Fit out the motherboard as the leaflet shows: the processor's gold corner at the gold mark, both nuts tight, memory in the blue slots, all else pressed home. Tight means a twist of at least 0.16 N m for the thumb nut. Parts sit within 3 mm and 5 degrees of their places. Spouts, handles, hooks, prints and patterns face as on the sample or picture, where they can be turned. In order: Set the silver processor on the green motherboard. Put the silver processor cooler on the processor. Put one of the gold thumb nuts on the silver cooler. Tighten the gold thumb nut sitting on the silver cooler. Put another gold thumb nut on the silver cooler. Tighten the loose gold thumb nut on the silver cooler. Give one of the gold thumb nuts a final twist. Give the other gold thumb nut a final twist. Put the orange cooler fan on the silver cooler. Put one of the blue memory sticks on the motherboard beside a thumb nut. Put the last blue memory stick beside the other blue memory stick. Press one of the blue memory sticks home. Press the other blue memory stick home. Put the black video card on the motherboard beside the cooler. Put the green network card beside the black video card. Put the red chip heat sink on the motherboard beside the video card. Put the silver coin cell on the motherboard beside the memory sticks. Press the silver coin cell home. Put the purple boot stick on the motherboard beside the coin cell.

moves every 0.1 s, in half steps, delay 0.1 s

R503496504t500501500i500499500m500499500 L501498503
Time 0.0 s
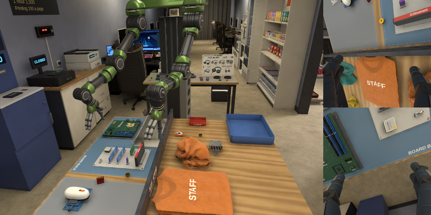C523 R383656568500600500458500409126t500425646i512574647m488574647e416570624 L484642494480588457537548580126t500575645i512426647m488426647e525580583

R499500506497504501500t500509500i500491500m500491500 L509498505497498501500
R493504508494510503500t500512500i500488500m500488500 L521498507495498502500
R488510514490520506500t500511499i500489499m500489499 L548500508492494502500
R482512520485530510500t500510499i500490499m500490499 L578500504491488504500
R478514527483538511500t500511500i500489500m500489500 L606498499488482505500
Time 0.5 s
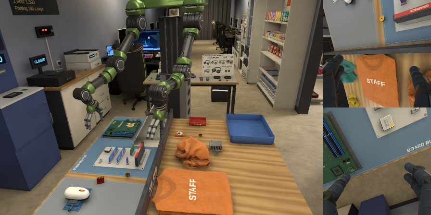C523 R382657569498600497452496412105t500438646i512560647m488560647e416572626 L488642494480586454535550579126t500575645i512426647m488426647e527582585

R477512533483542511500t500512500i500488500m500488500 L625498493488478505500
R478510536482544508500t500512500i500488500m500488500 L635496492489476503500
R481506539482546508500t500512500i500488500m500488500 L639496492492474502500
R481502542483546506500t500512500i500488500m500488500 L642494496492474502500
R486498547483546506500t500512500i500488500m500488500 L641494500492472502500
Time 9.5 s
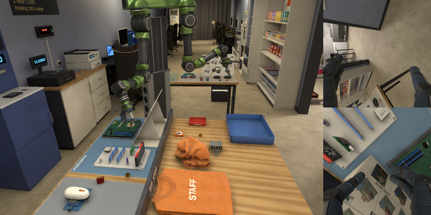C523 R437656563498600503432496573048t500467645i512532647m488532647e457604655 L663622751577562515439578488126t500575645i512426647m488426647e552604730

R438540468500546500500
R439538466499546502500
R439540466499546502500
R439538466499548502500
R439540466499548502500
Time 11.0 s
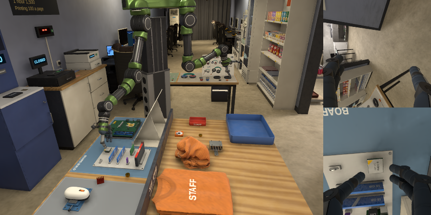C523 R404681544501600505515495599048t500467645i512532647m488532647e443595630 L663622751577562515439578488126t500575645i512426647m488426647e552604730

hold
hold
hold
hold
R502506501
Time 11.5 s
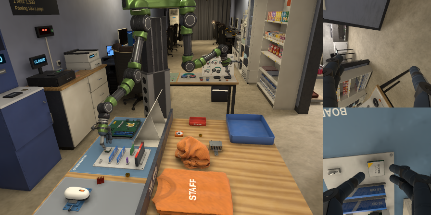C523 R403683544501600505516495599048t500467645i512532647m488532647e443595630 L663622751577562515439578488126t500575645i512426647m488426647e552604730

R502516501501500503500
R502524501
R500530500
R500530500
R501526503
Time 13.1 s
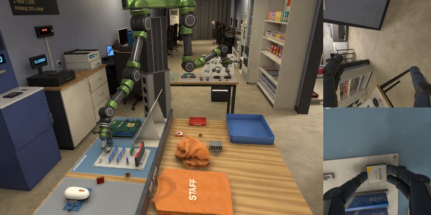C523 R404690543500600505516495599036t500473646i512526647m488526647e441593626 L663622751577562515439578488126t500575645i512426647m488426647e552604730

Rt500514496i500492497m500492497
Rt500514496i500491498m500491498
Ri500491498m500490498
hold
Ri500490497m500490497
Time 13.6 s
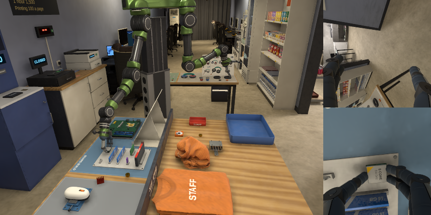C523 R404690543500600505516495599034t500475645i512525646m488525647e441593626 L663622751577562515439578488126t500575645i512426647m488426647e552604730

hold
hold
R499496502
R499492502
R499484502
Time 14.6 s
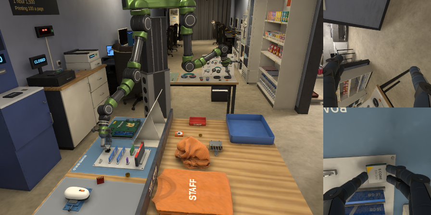C523 R403686544500600505510495599033t500475645i512525646m488525646e442594628 L663622751577562515439578488126t500575645i512426647m488426647e552604730

R478492527500452500500
R476494528500450500500
R476494528500450500500
R475494529500450500500
R476494530500450500500
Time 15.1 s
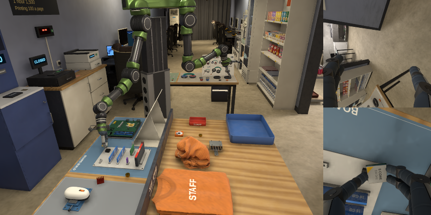C523 R398684549498600505477494597033t500475645i512525646m488525646e439594631 L663622751577562515439578488126t500575645i512426647m488426647e552604730

R476496530500450500500
R476496530502450501500
R477496529502448501500
R477496529503448499500
R476494528501450498500
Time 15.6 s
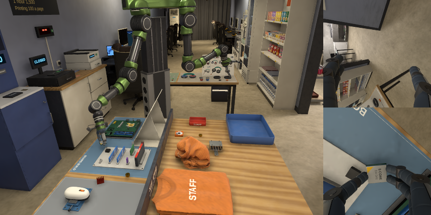C523 R393684555495600505444493583033t500475645i512525646m488525646e435593630 L663622751577562515439579488126t500575645i512426647m488426647e552604730

R475494529501450498500
R475494529500450500500
R476494530500450500500
R478496531500450500500
R477494529502450501500
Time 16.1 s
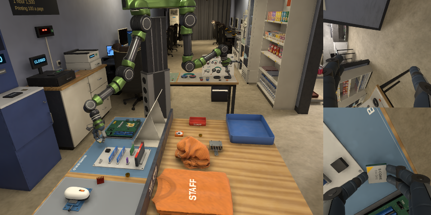C523 R388683561494600503419493558033t500475645i512525646m488525646e429590628 L663622751577562515439579488126t500575645i512426647m488426647e552604730

R476494530502450501500
R476494530502450501500
R476496530500450500500
R476496530500450500500
R476496530500450500500
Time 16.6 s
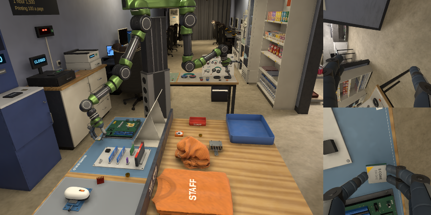C523 R384683566493600501404493527033t500475645i512525646m488525646e424587626 L663622751577562515439579488126t500575645i512426647m488426647e552604730

R476494530500450500500
R477494529500450500500
R477494529499450502500
R476496530501450503500
R476494530501450503500
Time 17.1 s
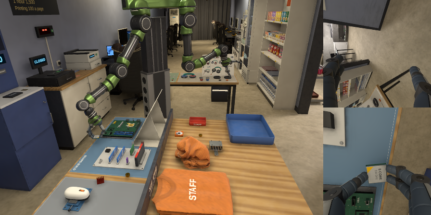C523 R379682572492600498401492492033t500475645i512525646m488525646e420583624 L663622751577562515439579488126t500575645i512426647m488426647e552604730

R476494530502450501500
R476494530500450500500
R476494530500450500500
R476494530500450500500
R477496529499450502500
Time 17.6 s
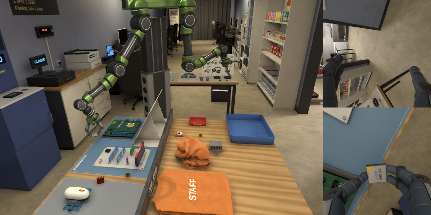C523 R374682577493600495410491458033t500475645i512525646m488525646e417581624 L663622751577562515439579488126t500575645i512426647m488426647e552604730

R476496530499450502500
R478496531499450502500
R476494530500450500500
R477494529500448500500
R476494528499448502500
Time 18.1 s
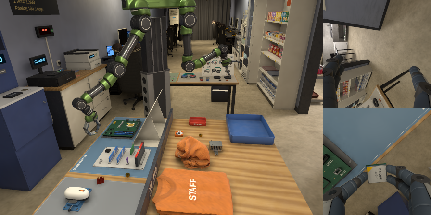C523 R369681583495600492430491429033t500475645i512525646m488525646e416581625 L663622751577562515439579488126t500575645i512426647m488426647e552604730

R477496529499450502500
R476496530501450503500
R476496530499450502500
R476496530500450500500
R476494530500450500500
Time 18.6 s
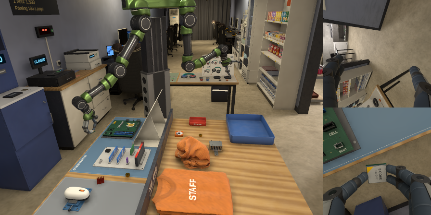C523 R364681588497599490459490409033t500475645i512525646m488525646e417583627 L663622751577562515439579488126t500575645i512426647m488426647e552604730

R476494530500450500500
R476496530499450502500
R476496530499450502500
R475496529499450502500
R476496530500450500500
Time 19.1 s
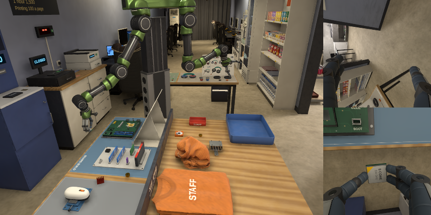C523 R359680594501599489493489401033t500475645i512525646m488525646e418586631 L663622751577562515439579488126t500575645i512426647m488426647e552604730

R476494528499450502500
R477494529499450502500
R477496529499450502500
R476496530500450500500
R476496530500450500500
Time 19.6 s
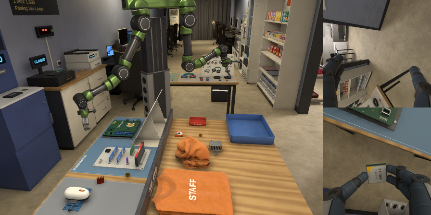C523 R354679599505599489528489405033t500475645i512525646m488525646e421589636 L663622751577562515439579488126t500575645i512426647m488426647e552604730

R476496530498450499500
R476494528498450499500
R477496529498450499500
R476496528499450502500
R475496529499450502500
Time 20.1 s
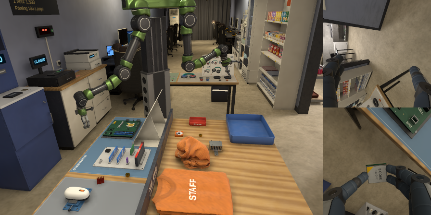C523 R350679605509599491559487420033t500475645i512525646m488525646e423592640 L663622751577562515439579488126t500575645i512426647m488426647e552604730

R476494528499450502500
R476496530499450502500
R476496528497450501500
R477496529497450501500
R477496529498450499500
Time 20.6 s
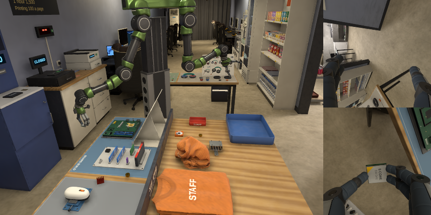C523 R344678610511599494583487446033t500475645i512525646m488525646e424594644 L663622751577562515439579488126t500575645i512426647m488426647e552604730

R477496529500450500500
R476494528500450500500
R478494524499458502500
R482496520499466502500
hold
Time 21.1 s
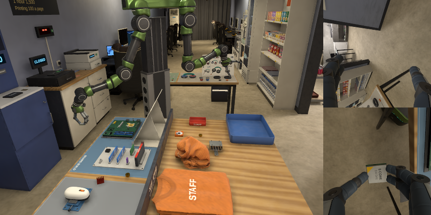C523 R340678616513599498596486476033t500475645i512525646m488525646e424595648 L663622751577562515439579488126t500575645i512426647m488426647e552604730

R496498507
hold
hold
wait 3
R504498500
hold
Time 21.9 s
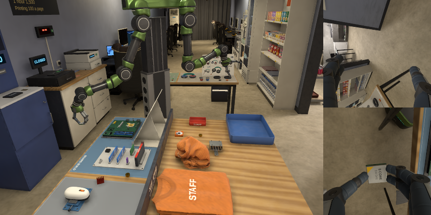C523 R339677617513599498598487482033t500475645i512525646m488525646e424595649 L663622751577562515439579488126t500575645i512426647m488426647e552604730

hold
hold
hold
B501502500
B505508500
B510518500
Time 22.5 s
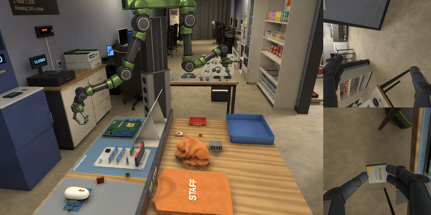C523 R340678617513599498598487482033t500475645i512525646m488525646e425595649 L663622751577562515439579488126t500575645i512426647m488426647e552604730

R506496501500498500500 B515528500
B520536501
B525543501
R506494501500500500500 B528550501
B531555500
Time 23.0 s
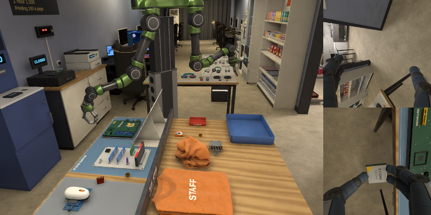C523 R360678619513599498598487483033t500475645i512525646m488525646e443595651 L684622754577562515439579488126t500575645i512426647m488426647e570604732

B532557500
B534559501
B534560501
B533559501
B531556501
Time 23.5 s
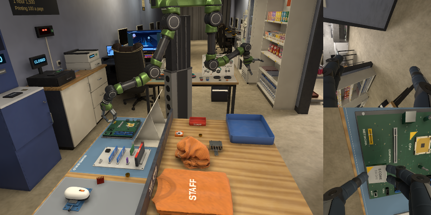C523 R396678622514599499598486483033t500475645i512525646m488525646e477595654 L719622758577562515439579488126t500575645i512426647m488426647e605604735

B529552501
B526546500
B522539500
B518532500
B513523500
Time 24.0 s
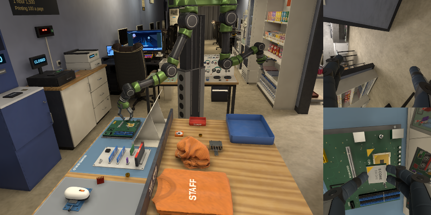C523 R426677625513599498598487484033t500475645i512525646m488525646e507595657 L749623761577562515439578488126t500575645i512426647m488426647e635604739

R496504500 B508514500
hold
hold
hold
hold
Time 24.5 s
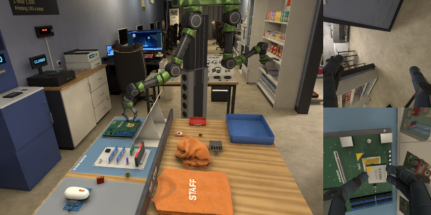C523 R431677625513599498598486484033t500475645i512525646m488525646e515595658 L754622762577562515439578488126t500575645i512426647m488426647e643604739

hold
hold
hold
hold
hold
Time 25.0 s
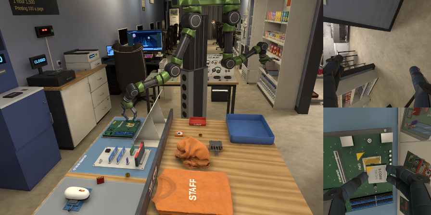C523 R431677625514599498598486484033t500475645i512525646m488525646e515595658 L754622762577562515439578488126t500575645i512426647m488426647e643604739

hold
R497506501
R497514501
R496528503t500512497i500491498m500489497
R494538503
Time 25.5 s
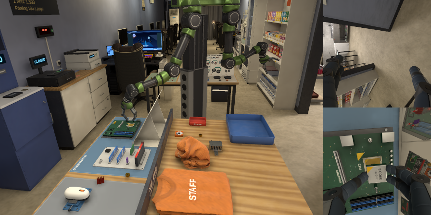C523 R430679625514599498598486484033t500475645i512525646m488525646e515595658 L753622762577562515439579488126t500575645i512426647m488426647e643604739

R494538503
R494532503497500501500
R496518503
hold
hold
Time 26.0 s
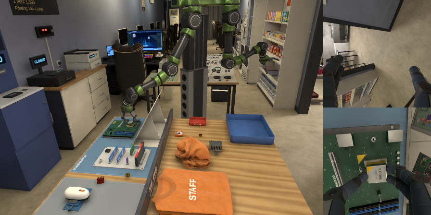C523 R429686625514599498598486484033t500475645i512525646m488525646e511592656 L753622762577562515439579488126t500575645i512426647m488426647e643604739

R502500501500500500500
hold
hold
hold
R500502500502500501500
R501508498504500502500
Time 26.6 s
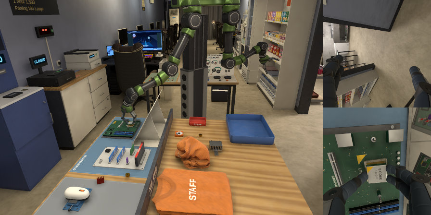C523 R429686625514599498598486484033t500475645i512525646m488525646e510592656 L753622762577562515439579488126t500575645i512426647m488426647e643604739

R503512499
R503514499504498502500
R502514501
R499512502
R501506503500500500500
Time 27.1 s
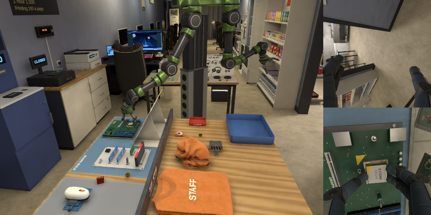C523 R429688625512599500598488484033t500475645i512525646m488525646e509591655 L753622762577562515439579488126t500575645i512426647m488426647e643604739

Rt500509498i500493499m500491498
Rt500503499i500497499m500497499
Rt500499500i500501500m500501500
Rt500498500i500502500m500502500
Rt500497500i500503500m500503501
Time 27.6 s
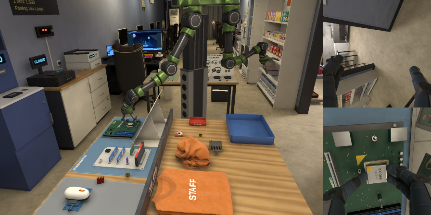C523 R429689625512599500598488484036t500473645i512526647m488526646e508591655 L754622762577562515439578488126t500575645i512426647m488426647e643604739

Rm500503501
Rm500502500
Rt500497500
hold
hold
Rt500497501
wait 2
R502488501
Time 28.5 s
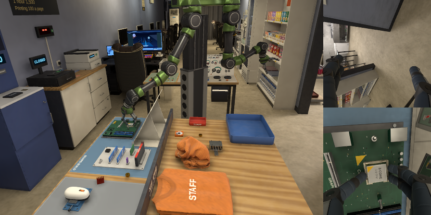C523 R429689625512599500598488484041t500471645i512529647m488529646e509591655 L754622762577562515439578488126t500575645i512426647m488426647e643604739

R500470500
R499438502
R499406502t500501500i500501500m500501500
R501378503t500501500
R502362501
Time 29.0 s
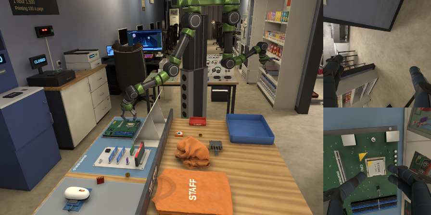C523 R429679625512599500598488484043t500469645i512529647m488529646e513593657 L753622762577562515439579488126t500575645i512426647m488426647e643604739

R504356502
R502354501
R502352501
R500352500t500499500
R500352500
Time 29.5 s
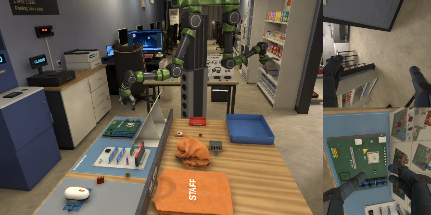C523 R429650625512599500598488484043t500469645i512530647m488530646e518596659 L753622762577562515439579488126t500575645i512426647m488426647e643604739

R502352501
R501352503
R504354502
R512356495500496500500
R527362485500492500500t500496500i500505500m500504500
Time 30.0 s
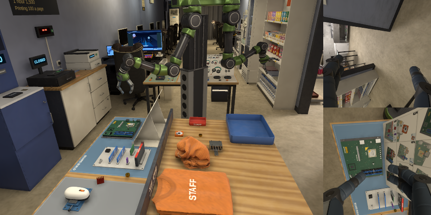C523 R429620625512599500598488484044t500469645i512530647m488530646e514594657 L753622762577562515439579488126t500575645i512426647m488426647e643604739

R557388467500482500500t500487500i500513500m500513500
R585420453500474500500t500487500i500514500m500514500
R609464439500466500500
R621498434499464502500t500496500
R624524432499462502500
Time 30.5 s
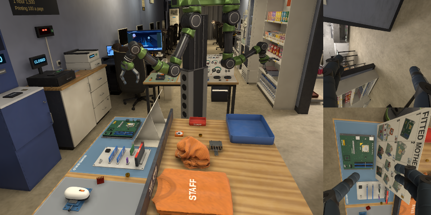C523 R443602617511599501599489499071t500456645i512543647m488543646e514593653 L753622762577562515439579488126t500575645i512426647m488426647e643604739

R624536432499462502500
R622540432497462501500
R621542434497462501500
R621542434497462501500
R622542432499462502500
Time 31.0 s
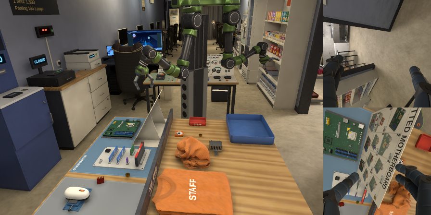C523 R468610602508600503596491526072t500455646i512544647m488544646e530599655 L754622762577562515439578488126t500575645i512426647m488426647e643604739

R622542432499462502500
R622542432497462501500
R622542432497462501500
R624542433497462501500
R622542432497462501500
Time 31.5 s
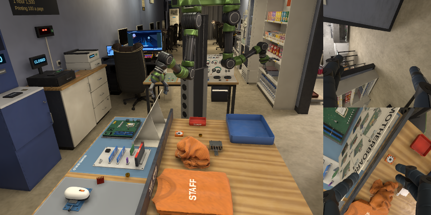C523 R493618588506600505586493550072t500455646i512544647m488544646e543602659 L754622762577562515439578488126t500575645i512426647m488426647e643604739

R621542434497462501500
R621542434496462500500
R621542434496462500500
R621542434496462500500
R622542432496462500500
